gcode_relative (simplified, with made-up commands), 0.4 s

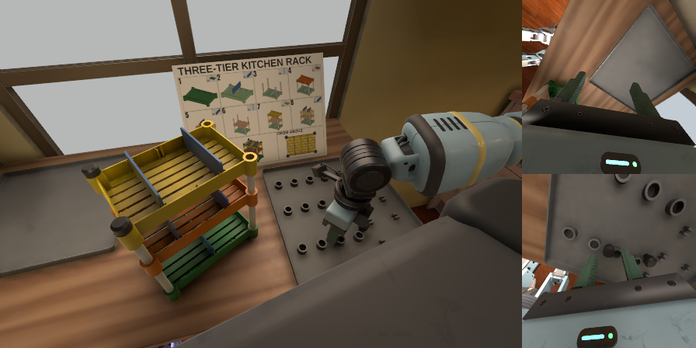R 303 -313 58, 0 0 -100, 45 -89 0, 42. L 519 340 274, 1 0 -100, 95 30 1, 80. Base. Camera 107 -33 544, 64 -29 -71, -41 -91 0

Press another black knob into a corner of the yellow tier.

T1 G91 G1 X0.6 Y0.4 Z-18.6
